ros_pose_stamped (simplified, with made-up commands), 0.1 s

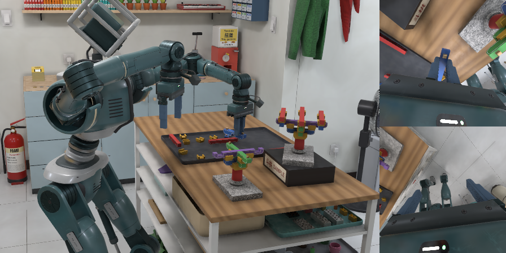R 378 -175 1143, 0 0 -100, 0 -100 0, 110. L 482 327 966, 0 0 -100, -45 -89 0, 17. Base. Camera 885 -1493 1551, -31 91 -29, 95 33 2
right_pose: {position: {x: 0.3780, y: -0.1749, z: 1.1428}, orientation: {x: 1.000, y: 0.000, z: 0.000, w: 0.000}}
right_gripper: {position: 0.1100}
left_pose: {position: {x: 0.4818, y: 0.3270, z: 0.9662}, orientation: {x: 0.973, y: -0.231, z: 0.001, w: 0.000}}
left_gripper: {position: 0.0173}
base: {forward: 0.0000, left: 0.0000, turn_left: 0.000}

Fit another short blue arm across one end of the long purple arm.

right_pose: {position: {x: 0.3779, y: -0.1750, z: 1.1427}, orientation: {x: 1.000, y: 0.000, z: 0.000, w: 0.000}}
left_pose: {position: {x: 0.5114, y: 0.2867, z: 0.9772}, orientation: {x: 0.957, y: -0.290, z: 0.001, w: 0.000}}
left_gripper: {position: 0.0134}
